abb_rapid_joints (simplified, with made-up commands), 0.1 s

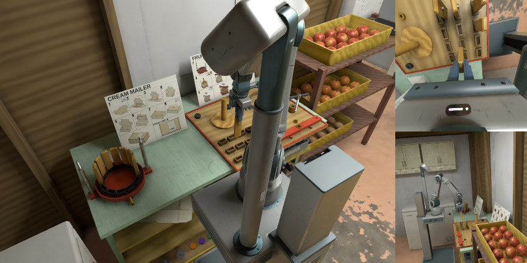R joints 50 17 29 129 -14 36 -95, 398 -153 204, 0 -1 -100, -99 11 -1, 11. Torso joints 561. Base. Camera -379 450 1005, 66 -33 -67, -49 -87 -5
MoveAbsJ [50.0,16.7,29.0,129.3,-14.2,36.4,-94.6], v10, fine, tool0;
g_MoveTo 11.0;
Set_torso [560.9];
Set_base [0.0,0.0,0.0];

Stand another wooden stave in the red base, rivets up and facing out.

MoveAbsJ [41.4,13.4,30.3,131.4,-11.3,37.1,-79.7], v400, fine, tool0;
g_MoveTo 0.0;
Set_base [0.1,0.0,0.0];
